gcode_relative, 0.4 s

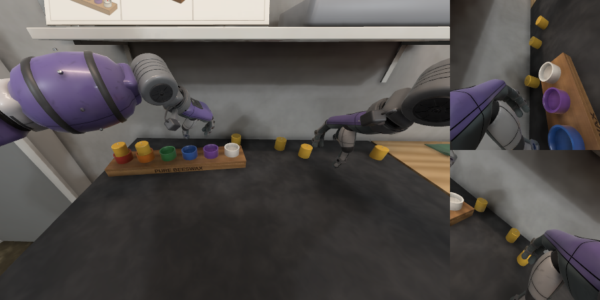R 552 -275 96, 8 0 -100, 99 8 8, 65, tips 15 6 124, 24 87 125, 6 86 125, -10 41 66. L 655 93 99, 39 28 -88, -56 83 1, 49, tips 15 -15 125, 24 -79 125, 6 -79 125, -10 -40 66. Base. Head 0 35. Camera 224 0 334, 82 0 -57, 0 -100 0

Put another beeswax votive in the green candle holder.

T1 G91 G1 X0.0 Y0.0 Z0.0 A0.0 B0.0 C0.0 S65.0
T2 G91 G1 X34.6 Y-69.0 Z-8.4 A-0.2 B0.0 C-10.0 S49.1
